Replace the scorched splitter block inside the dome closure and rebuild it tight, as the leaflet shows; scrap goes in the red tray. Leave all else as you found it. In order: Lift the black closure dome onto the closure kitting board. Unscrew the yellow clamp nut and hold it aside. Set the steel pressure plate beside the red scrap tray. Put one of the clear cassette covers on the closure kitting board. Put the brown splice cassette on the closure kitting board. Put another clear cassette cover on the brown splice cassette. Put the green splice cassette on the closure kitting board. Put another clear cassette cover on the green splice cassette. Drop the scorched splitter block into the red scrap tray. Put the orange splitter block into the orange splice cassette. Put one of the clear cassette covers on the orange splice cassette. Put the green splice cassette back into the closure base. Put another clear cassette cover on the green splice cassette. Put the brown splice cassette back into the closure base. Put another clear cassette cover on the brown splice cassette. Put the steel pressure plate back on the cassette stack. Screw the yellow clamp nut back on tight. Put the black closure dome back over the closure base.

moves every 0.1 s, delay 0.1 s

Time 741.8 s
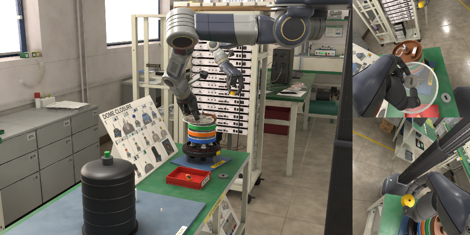C514 R570576691500600500571500429024t515525624i524563625m506564625r490543556l478542551e620504695 L525587620537593496491500400019t517477607i517431608m507456566r490459559l479459553e506499532

Rt502518495 L510486545500506500500
L509492542500505500500
L508497537501504500500t501497499r500499500
L507500530501503500500i501505498m500500499r500499499
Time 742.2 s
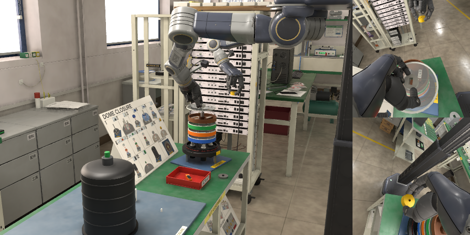C514 R570576691500600500571500429024t515525624i524563625m506564625r490543556l478542551e620504695 L529582640537593493483499401019t517477607i517431608m507456566r490459559l479459553e510501551

L505502523501503501500t501496498m500500498l500499499
L503505514501502501500r499499498l500499498
L502508506500502500500t500498499i501503499l500500499
L501505501i500504499m500500501r499500500
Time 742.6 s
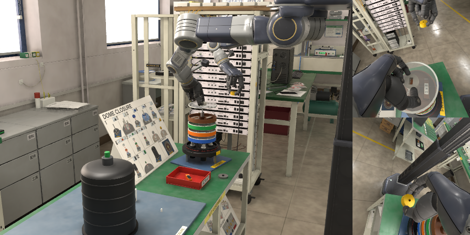C514 R570576691500600500571500429024t515525624i524564625m506564625r490543556l478542551e620504695 L531584649537593492478500402019t518477607i517431608m507456564r490458557l478458552e513505559

Lr500500501l500501501
hold
L500499498
hold
L500501499500502500500
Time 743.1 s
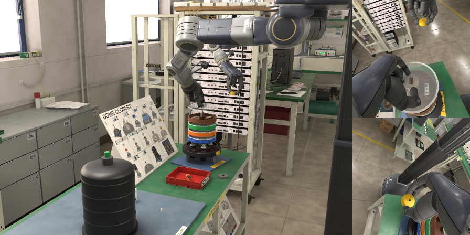C514 R570576691500600500571500429024t515525624i524564625m506564625r490543556l478542551e620504695 L531585649537593492478500402019t518477607i517431608m507456565r490458558l478459553e513506559

L500503498499503500500
L500504498
L500505498500501500500
L500505498
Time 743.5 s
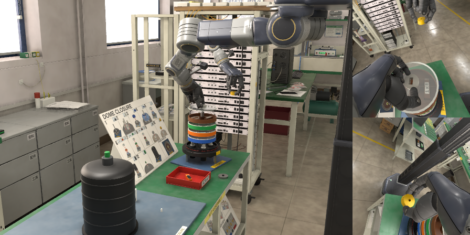C514 R570576691500600500571500429024t515525624i524564625m506564625r490543556l478542551e620504695 L531587649536593490475499403019t518477607i517431608m507456565r490458558l478459553e514508561

L501505498
L501504499
L500504499
L501505499
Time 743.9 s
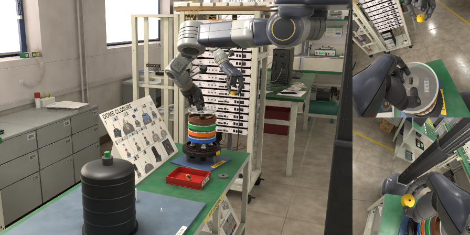C514 R570576691500600500571500429024t515525624i524564625m506564625r490543556l478542551e620504695 L530589649536593490474499403019t518477607i517431608m507456565r490458558l478459553e515509561

L501505498
L501505498
L501506498t499498499
L501506499t498497499i501505498
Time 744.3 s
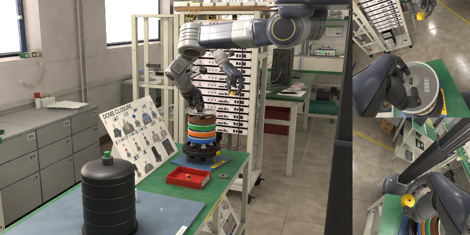C514 R570576691500600500571500429024t515525624i524564625m506564625r490543556l478542551e620504695 L531592649536593490474499403019t518477607i517431608m507456565r490458558l478459553e515511562

L500505499t499498499i501504498
L500505499
L500504499t499497499i501504499
L500503499t499498499
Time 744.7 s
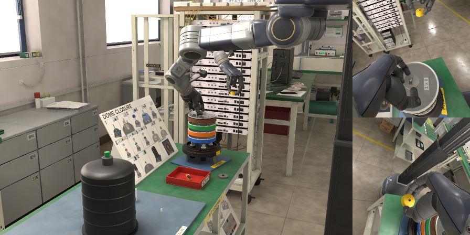C514 R570576691500600500571500429024t515525624i524564625m506564625r490543556l478542551e620504695 L531594649536593489475499403019t517477607i517431607m507456565r490458558l478459553e516513562

hold
Li500504499
Lt499497498
Lt499496498i500505498
Lt499498499i500503499
Lt500499500i500501500
Lt500501500i500499500
Lt500503500i500497500
L501500498t499504500i500496500
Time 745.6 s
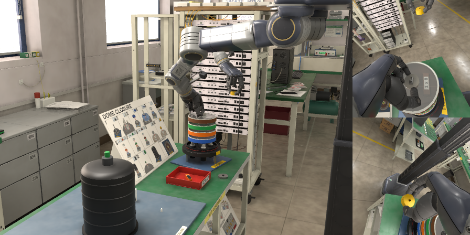C514 R570576691500600500571500429024t515525624i524564625m506564625r490543556l478542551e620504695 L530595649536593490475499403021t518478607i517430608m507456565r490458558l478459553e516514562

Lt497506500i499493500m500500501r500500501l500500501
Lt499504500i499493500m500501505r500501504l501501504
Lt498503500i499494500m500500506r500501505
Lt499502500i499496500m500500506r500501504l501501504
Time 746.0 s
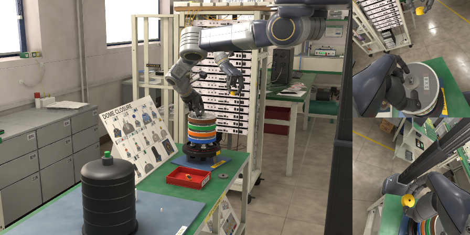C514 R570576691500600500571500429024t515525624i524564625m506564625r490543556l478542551e620504695 L531595649536593490475499403029t516483607i516423608m507456569r490459561l478460555e516514562

Lr500501503
L500498499m500500502r500500502l500500502
L500494499r500500502l500500502
L501488498i500501500m500500501
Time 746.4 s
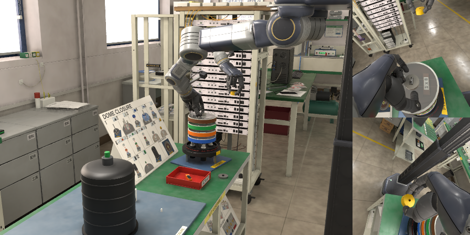C514 R570576691500600500571500429024t515525624i524564625m506564625r490543556l478542551e620504695 L530594650536593490475499403032t515485607i516420608m507456573r490459565l479461559e516513562

L501483498t501500500i500502500
L503479494500499501500
L507474485500496502500t500499500
L512473474500493503500t500499500
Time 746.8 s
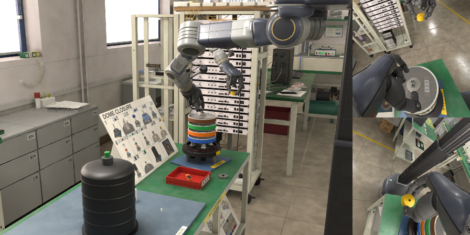C514 R570576691500600500571500429024t515525624i524564625m506564625r490543556l478542551e620504695 L531587648535593490476499403031t516485607i516422608m507456574r490459566l479461560e512504557

L517478462501491504500
L520491456500491504500
L520510457500491504500
L517526463500491504500
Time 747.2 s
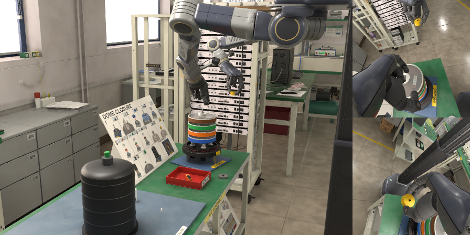C514 R570576691500600500571500429024t515525624i524564625m506564625r490543556l478542551e620504695 L538581632530595495490498401030t516484607i516422608m507456574r490459566l479461560e509487544

L513537472500491503500
L511544479500492503500
L510546482500492504500
L509546482500492504500e502526516
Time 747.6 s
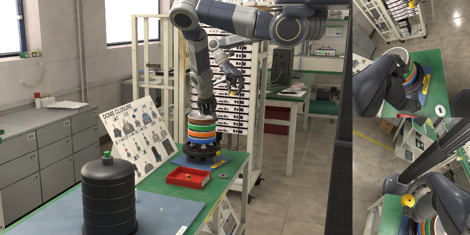C514 R570576691500600500571500429024t515525624i524564625m506564625r490543556l478542551e620504695 L543598621526597499504498400030t516484607i516422608m507456574r490459566l479461560e510491550

L508546481500492504500e498538503
L508546479500492505500e498546495
L508546479500492505500e500551488
L508546481500492504500e503553484
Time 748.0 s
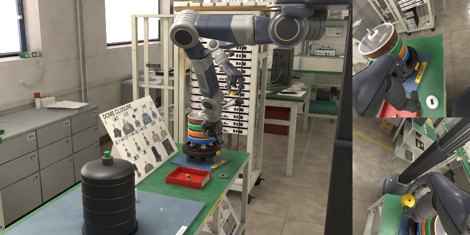C514 R570576691500600500571500429024t515525624i524564625m506564625r490543556l478542551e620504695 L546619613520598502516499401030t516484607i516422608m507456574r490459566l479461560e509510548

L507544484500493503500e507550484
L507539487500494503500e510545484
L505530491500495503500e511537484
L502520495500496502500e509526487
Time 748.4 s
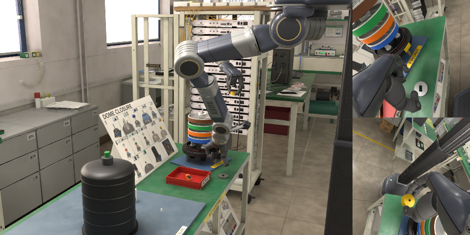C514 R570576691500600500571500429024t515525624i524564625m506564625r490543556l478542551e620504695 L549638606515599503526499404030t516484607i516422608m507456574r490459566l479461560e513530540

L500510498e505513494
L500502499e501504499
L501499499501500501500e500500501
Le500499501
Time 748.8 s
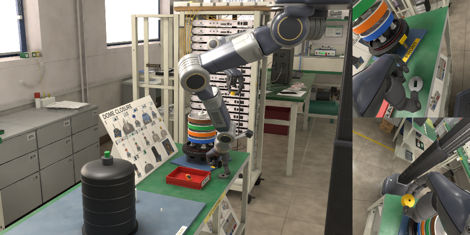C514 R570576691500600500571500429024t515525624i524564625m506564625r490543556l478542551e620504695 L549642606514599504529500404030t516484607i516422608m507456574r490459566l479461560e515534539

L501499499500500500500
hold
hold
L500508499e504511492
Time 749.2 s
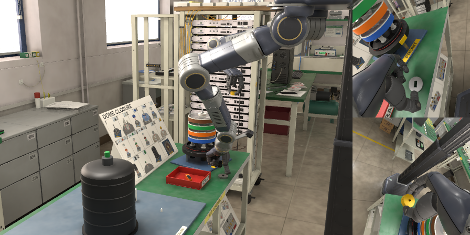C514 R570576691500600500571500429024t515525624i524564625m506564625r490543556l478542551e620504695 L549641606513599504529500404030t516484607i516422608m507456574r490459566l479461560e515533539

L500516498e509521486
L501516498e509519488
L501512499e508514492
L501506499e505508495
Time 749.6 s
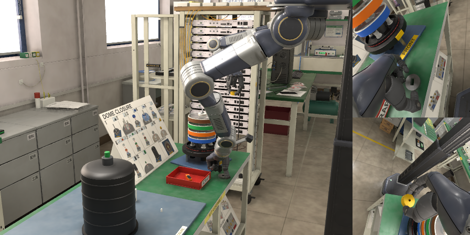C514 R570576691500600500571500429024t515525624i524564625m506564625r490543556l478542551e620504695 L549647606513599504529500404030t516484607i516422608m507456574r490459566l479461560e518541534

hold
L500500499
hold
Lt501496500i501504500
Lt501495500i501505500
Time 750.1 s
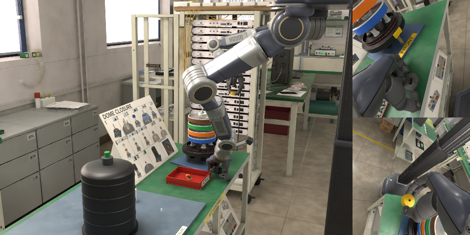C514 R570576691500600500571500429024t515525624i524564625m506564625r490543556l478542551e619504695 L549648606513599504529500404030t516484607i516422608m507456574r490459566l479461560e519542534

Lt501494500i501505500
Lt500496499i500505500
Lt500502500i500502500
Lt500500499i500503499m500500499l500500499
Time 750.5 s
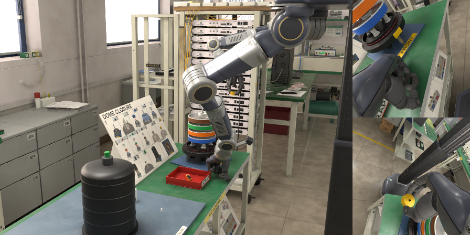C514 R570576691500600500571500429024t515525624i524564625m506564625r490543556l478542551e619504695 L549648606513599504529500404024t517480607i517428608m507456574r490459566l479461560e519542534

Lt500495498i501506497m500500497r500500497l500500497
Lt500492498i501507497l501500497
Lt500495499i501505499m500500497r500500497
L501494499t501493499i501506499m500500497r500500497l501499498
L500486499500501500500m500500497l501500498
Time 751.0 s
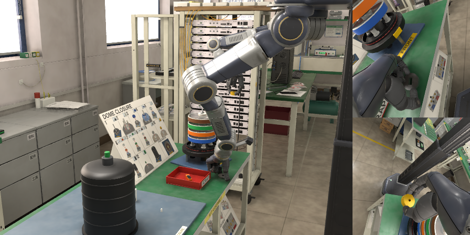C514 R570576691500600500571500429024t515525624i524564625m506564625r490543556l478542551e619504695 L549648606513599504529500404022t516479606i517429607m507456570r490459563l479461557e518541534

L499476501500503500500t500496499i500504499m500500497r500500497l500500498
L499467504500505500500m500500497l500500498
L497459507500506500500t500495498i501506498m500500497r500499497l500500498e483458517
L496453510500507500500t500494498i501507498m500500497l500499498e484450520
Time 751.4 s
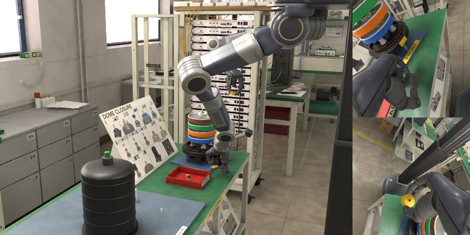C514 R570576691500600500571500429024t515525624i524564625m506564625r490543556l478542551e619504695 L548636607513599503524500403022t517479607i517429608m507456566r490460559l479460554e512528538

L496450512500508500500t500493498m500500497r500499498e488445521
L496449512500508499500t500492498i501509497m500499498r500499498l500499499e493444519
L495449512500508499500t501491498l500499499e497441516
L495449512500508500500t501490497i502510496r499499499
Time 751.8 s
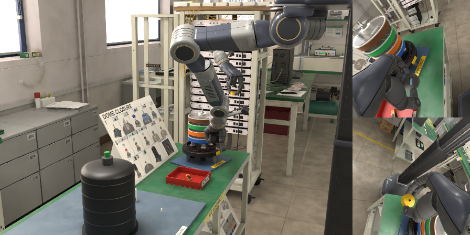C514 R570576691500600500571500429024t515525624i524564625m506564625r490543556l478542551e620504695 L546614613514599502512500401022t516479607i517429608m507455563r490458557l478459552e508503546

L495449512500508500500l500499499
L494450514500508500500r500499499
L490455521500508500500
L487463529500509500500
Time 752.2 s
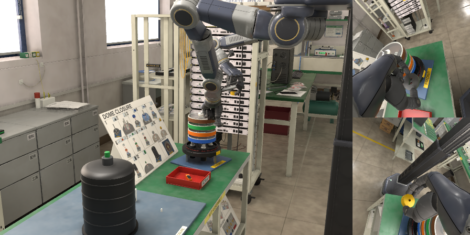C514 R570576691500600500571500429024t515525624i524564625m506564625r490543556l478542551e620504695 L543592620513599500500500400022t517479607i517429608m507455563r490457556l478458551e514478552

L484475536500509500500
L482487540500508499500
L482495539500507499500e507512523
L485498534501506500500e502519517
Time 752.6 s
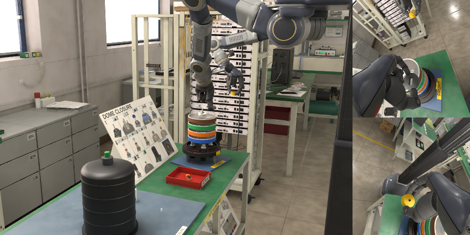C514 R571576691500600500571500429024t515525624i524564625m506564625r490543556l478542551e620504695 L536583637514599498487500401022t517479607i517429608m507455563r490457556l478458551e520475562

L487500526501505501500e500520512
L490502520500504500500e499522510
L495505512500503500500e498520507
L498508505e498516504
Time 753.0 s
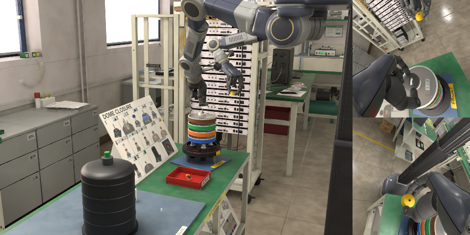C514 R570576691500600500571500429024t515525624i524564625m506564625r490543556l478542551e620504695 L531584648514599496479499402022t517479607i517429608m507455563r490457556l478458551e519484566

L499505501e498511501
L500501499e499505500
hold
hold
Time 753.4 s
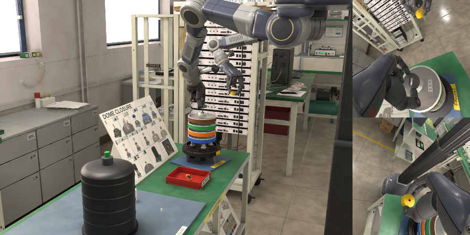C514 R570576691500600500571500429024t515525624i524564625m506564625r490543556l478542551e620504695 L530586649513599496479499402022t517479607i517429608m507455563r490457556l478458551e519486567

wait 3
L501499498501501500500
hold
L501499498500500500500
hold
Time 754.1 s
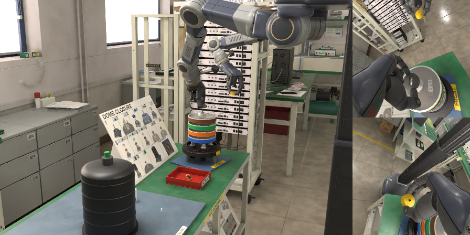C514 R570576691500600500571500429024t515525624i524564625m506564625r490543556l478542551e620504695 L530586649513599497478500403022t517479607i517429608m507455563r490457556l478458551e519486566

hold
L500500499499500500500
L500502499498500500500
L500503499498499499500
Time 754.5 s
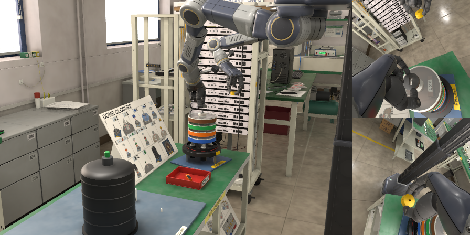C514 R570576691500600500571500429024t515525624i524564625m506564625r490543556l478542551e620504695 L530586649513599496478499402022t517479607i517429608m507455563r490457556l478458551e519486567

L501504499
L501505498500500500500e498509500
L501505498e497510499
L500504498e498508499
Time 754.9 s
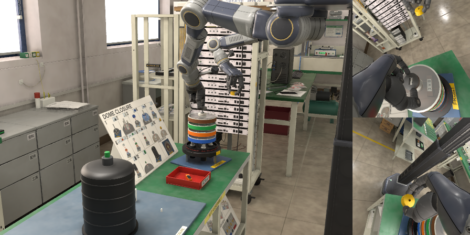C514 R570576691500600500571500429024t515525624i524564625m506564625r490543556l478542551e620504695 L530589649514599494479497402022t517479607i517429608m507455563r490457556l478458551e519489567

L500504498e499508501
L501505498e499508501
L501505499e499508500
L501504499
